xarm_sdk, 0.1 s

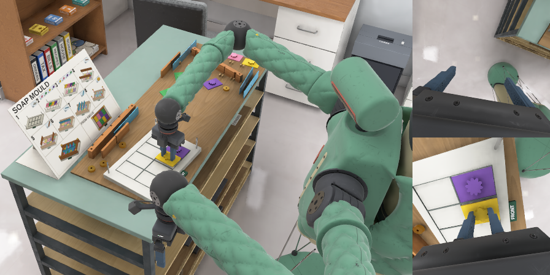R 668 28 55, 0 0 -100, -97 23 0, 29. L 467 509 263, 0 0 -100, 0 -100 0, 110. Base. Camera 202 1159 1289, 20 -70 -68, -95 -32 5
right.set_servo_cartesian([668.3, 28.3, 55.3, -179.8, 0.0, -103.5])
right.set_gripper_position(227)
left.set_servo_cartesian([466.7, 509.4, 263.1, 179.9, 0.1, 0.0])
left.set_gripper_position(850)
base.move(0.0, 0.0, 0.0)

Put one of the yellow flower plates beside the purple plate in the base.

right.set_servo_cartesian([668.6, 27.9, 52.9, -179.9, -0.1, -103.0])
right.set_gripper_position(0)
left.set_servo_cartesian([466.6, 509.4, 263.1, 180.0, 0.1, 0.0])
